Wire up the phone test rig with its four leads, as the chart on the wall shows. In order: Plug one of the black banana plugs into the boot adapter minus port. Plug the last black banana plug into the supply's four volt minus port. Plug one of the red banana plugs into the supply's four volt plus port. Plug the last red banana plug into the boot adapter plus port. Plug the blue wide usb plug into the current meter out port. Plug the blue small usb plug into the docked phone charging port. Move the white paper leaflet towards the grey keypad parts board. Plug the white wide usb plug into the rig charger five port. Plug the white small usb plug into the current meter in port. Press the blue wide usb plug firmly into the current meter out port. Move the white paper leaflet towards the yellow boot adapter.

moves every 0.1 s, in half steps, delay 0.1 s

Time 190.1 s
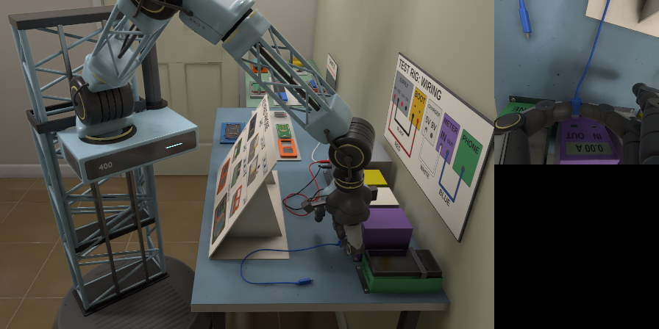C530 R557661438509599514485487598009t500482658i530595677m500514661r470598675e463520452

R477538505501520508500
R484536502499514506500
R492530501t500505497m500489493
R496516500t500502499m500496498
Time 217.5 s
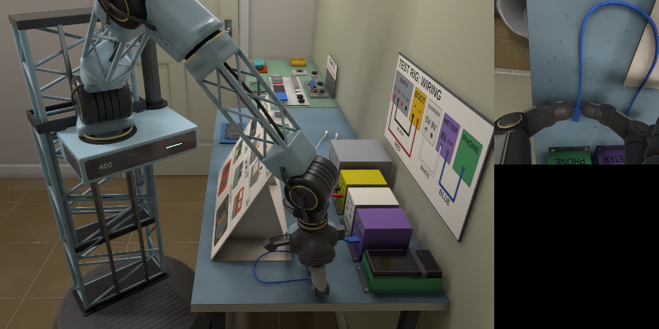C530 R537672419512598513491488599010t500483658i530625657m500517661r470624658e453522441

R506502503494498501500
R506502503492496501500
R504504502492498501500
R502504502494498501500
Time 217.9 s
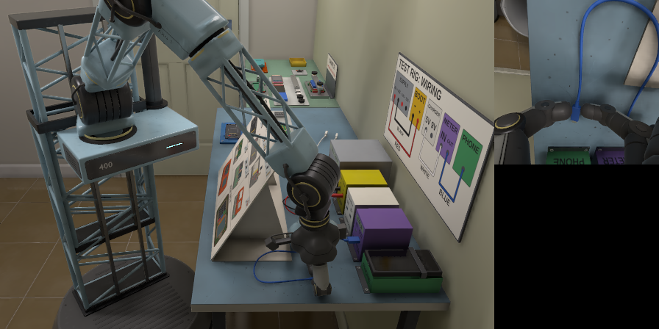C530 R538672419511599510490491599011t500481657i530625657m500516660r470624658e455521443

hold
hold
Rt500500501m500499500
Rt500504501m500495500
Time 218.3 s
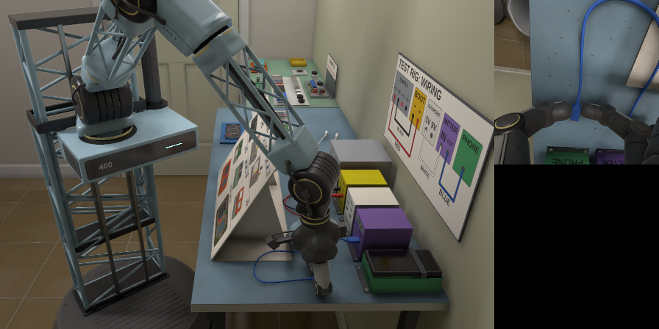C530 R538672419510599507489494599011t500481657i530625657m500516660r470624658e456520445

hold
Rt500500501m500499500
Rt500500499i500498502m500497497r500500499
Rt500502498i500493506m500494496r500496503
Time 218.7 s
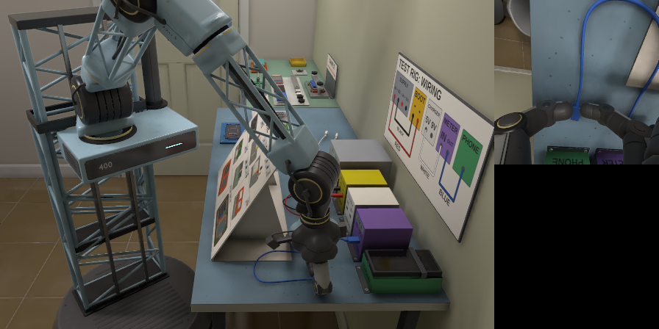C530 R538672419510599507489494599008t500483658i530625657m500515661r470624658e456520445

Rt500503498m500493496r500492506
Ri500492506r500492506
Rt500504499i500492506r500495504
Ri500492506r500498502
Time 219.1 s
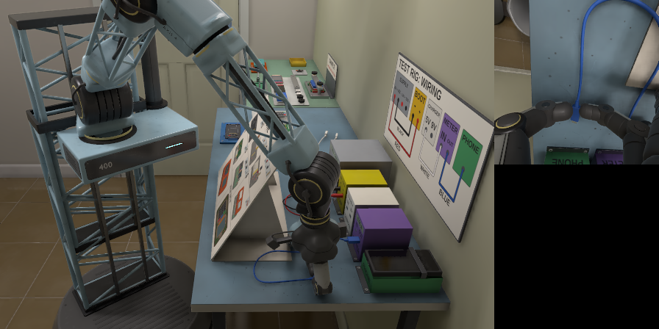C530 R538673420510599507489494599008t500483657i530619662m500513659r470612668e456520445

Rt500503499i500492506m500496498
Ri500492505m500496499r500502498
hold
Ri500492505
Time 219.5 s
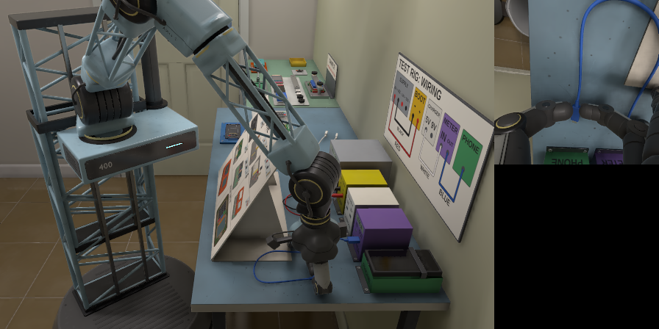C530 R538672420510599508489493599008t500483657i530615665m500514659r470609669e456521445

R500498498i500492505r500498501
R502490498e503490512
R504482498r500496502
R506478501t500503499i500495503m500496498r500497502
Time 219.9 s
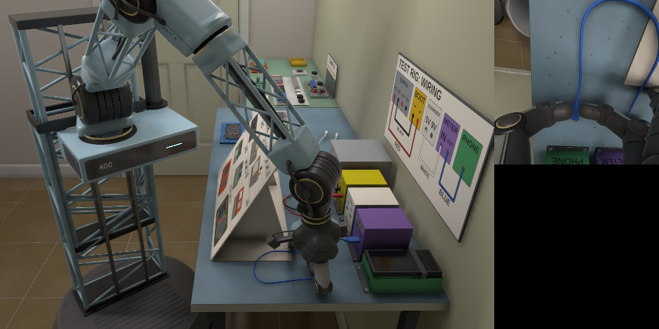C530 R538672419510599508489493599006t500483657i530611667m500513660r470609669e456520445

R508476501496500500500t500504498i500495503m500496498r500495502
R516476500490500501500t500505498i500494504m500495498r500494503
R524476503484500500500i500493504r500493504
R530478504482498502500i500493504r500493504
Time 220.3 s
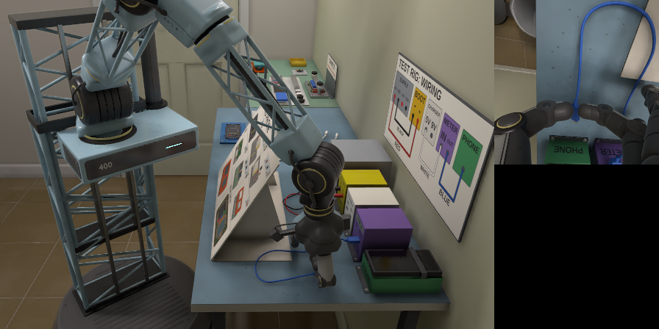C530 R540667419510599505489496599005t500483658i530604671m500512659r470603672e457517449

R530480502480498502500i500494503r500494503
R530480500480500502500i500495502
R532480502480500502500m500494498r500497501
R534484502480498502500
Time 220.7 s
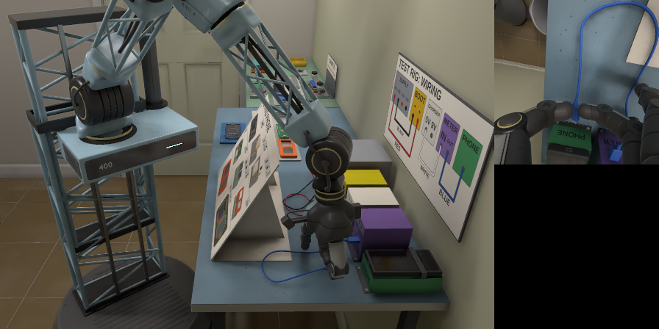C530 R546663419509599492489509599005t500484658i530597675m500512659r470596676e463514459

R538488503482498502500
R536494502488500501500
R532500500
R527504497
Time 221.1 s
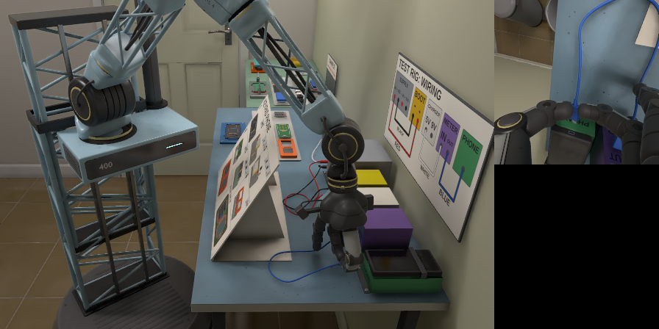C530 R553660420508598481487520597005t500483658i530595676m500512659r470595676e470513467

R524506499
R514504500
R504502498
hold
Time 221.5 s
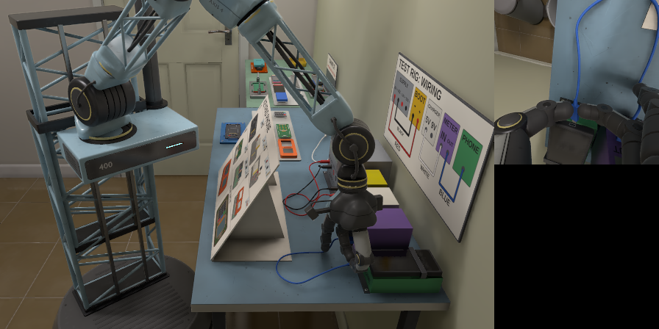C530 R558661420508598481487520597005t500483659i530595676m500512659r470598674e473515467

hold
hold
hold
hold
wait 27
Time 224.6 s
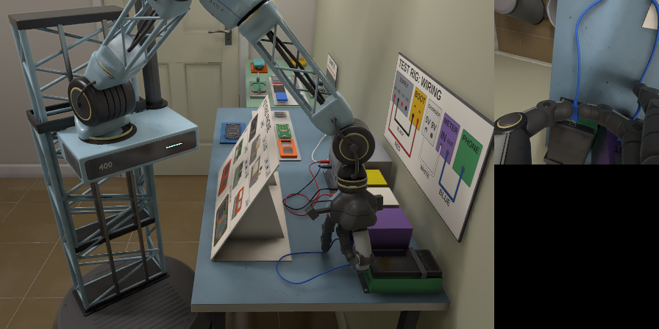C530 R558661420508598481487520597005t500483659i530595676m500511659r470598674e473515467

hold
hold
hold
hold
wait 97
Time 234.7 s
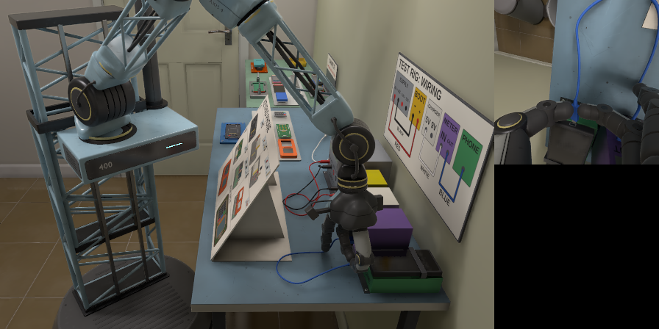C530 R558661420508598481487520597005t500483659i530595676m500511659r470598674e473515467

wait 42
R482500498
R462500497
R448504496506504501500
R446510495514506502500
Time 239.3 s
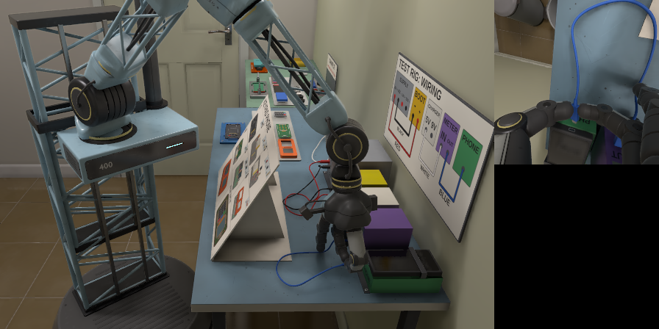C530 R555661420508598480488521597005t500483659i530595676m500511659r470598675e471514468

R450520494520508502500
R452522494524508503500
R454524494524510503500
R459524493524510505500
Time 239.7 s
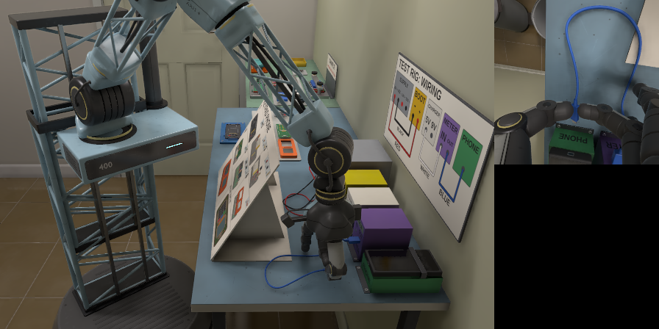C530 R544664419506599491492509599005t500483659i530595676m500511659r470595676e464514460

R468522496520508504500
R480522498514504502500
R494522497508502501500
R506518499
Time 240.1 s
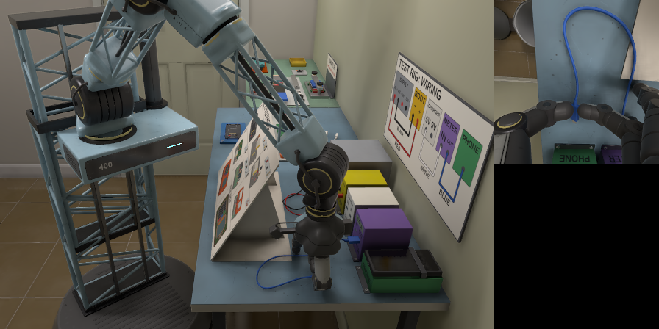C530 R538670418504600505498495600005t500483659i530595676m500511659r470595676e460518450

R510512499t500502498i500507497m500498499r500507497
Rt500497499i500510495m500505500r500510495
Rt500493499i500517490m500510501r500525484
R500502502498502500500i500523485m500510501r500523485
